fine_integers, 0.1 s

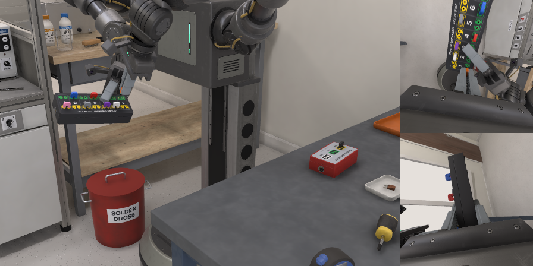R 532 234 142, 73 62 -27, 9 -48 -87, 35. L 482 261 181, 9 -48 -87, -22 -86 45, 4. Camera 1002 1187 505, -58 -71 -39, -77 63 0
53179,23377,14153,-19028,4154,-8956,3487,48180,26106,18083,26314,-2585,1949,436

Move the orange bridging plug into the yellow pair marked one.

53155,23375,14235,-18981,4132,-8984,26,48240,26340,17922,26279,-2567,1907,44
